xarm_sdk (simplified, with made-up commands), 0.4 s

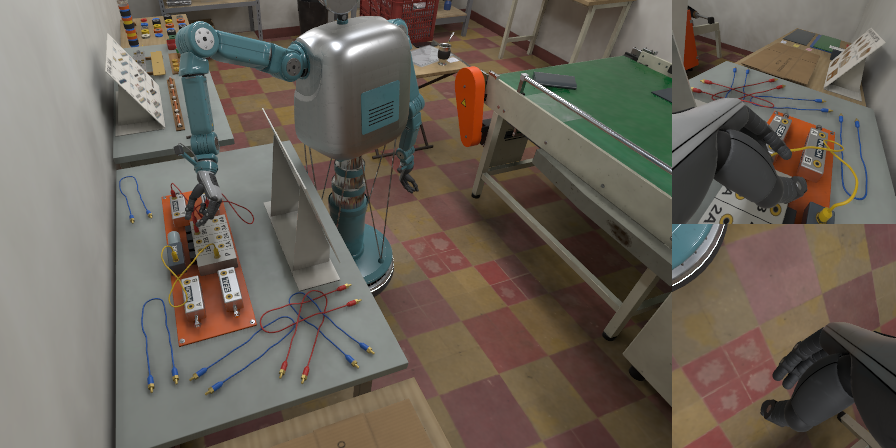R -21 -416 443, -68 -22 -70, 73 -11 -67, 25, tips 15 27 124, 21 67 125, 4 67 126. L -174 722 970, -15 75 -64, 95 29 12, 14, tips 15 -26 124, 15 -67 125, 6 -44 74. Base. Camera -1139 1018 1795, 57 -48 -67, -63 -78 2
right.set_servo_cartesian([-20.8, -415.9, 443.3, -136.1, 13.6, 94.3])
right.set_gripper_position(221)
right.move_thumb(15.1, 26.8, 124.1)
right.move_index(21.1, 66.5, 125.2)
right.move_middle(4.2, 67.2, 125.6)
left.set_servo_cartesian([-173.9, 721.8, 969.9, 169.3, -49.0, 115.3])
left.set_gripper_position(123)
left.move_thumb(14.6, -26.3, 124.1)
left.move_index(15.2, -66.8, 125.3)
left.move_middle(6.1, -43.6, 74.1)
base.move(0.0, 0.0, 0.0)

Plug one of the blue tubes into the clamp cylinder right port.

right.set_servo_cartesian([-20.9, -415.8, 443.3, -136.1, 13.6, 94.3])
right.set_gripper_position(224)
right.move_thumb(15.2, 26.7, 124.2)
right.move_index(21.0, 66.7, 125.3)
right.move_middle(4.2, 67.4, 125.0)
left.set_servo_cartesian([-114.8, 792.8, 984.0, 169.2, -49.0, 115.3])
left.set_gripper_position(119)
left.move_thumb(14.7, -26.4, 124.1)
left.move_index(15.3, -66.7, 125.2)
left.move_middle(5.9, -43.5, 73.7)
